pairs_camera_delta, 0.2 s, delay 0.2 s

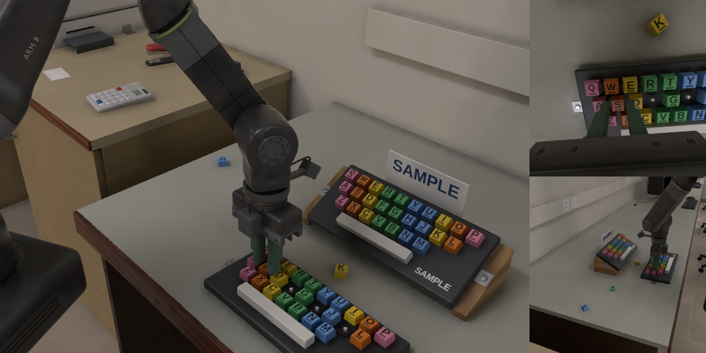R 3 137 923, 0 85 53, 68 39 -62, 24. Base. Camera 654, 0 -85 -53

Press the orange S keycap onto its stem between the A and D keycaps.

position x=+0 y=-4 z=-2 rotation rx=+0.0 ry=+0.1 rz=+0.1 grip=-17
